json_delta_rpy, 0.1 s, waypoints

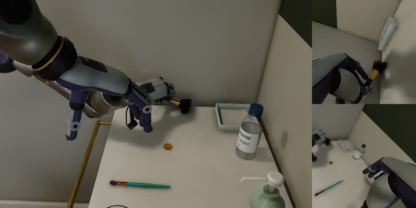R 568 -223 1033, 0 0 -100, 100 0 0, 106, tips 16 -12 136, 28 115 137, 6 116 138, -18 116 134. L 835 141 800, 46 56 -69, -87 16 -46, 11, tips 20 -45 136, 25 -81 138, 5 -64 136, -11 -24 77. Camera 492 -634 1360, 31 76 -57, 93 -38 0

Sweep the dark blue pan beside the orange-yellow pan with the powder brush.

{"right": {"position": {"x": -0.1, "y": -0.2, "z": -0.1}}, "left": {"position": {"x": 0.1, "y": 0.2, "z": -0.1}, "rotation": {"roll": 0.0, "pitch": 0.1, "yaw": 0.0}, "grip": 0.00, "thumb": {"thumb_x": -3.5, "thumb_y": -12.1, "thumb_z": -4.8}, "index": {"index_x": 0.4, "index_y": 0.2, "index_z": 0.5}, "middle": {"middle_x": 0.0, "middle_y": 12.4, "middle_z": -6.5}, "ring": {"ring_x": -0.2, "ring_y": 0.2, "ring_z": 0.3}}}
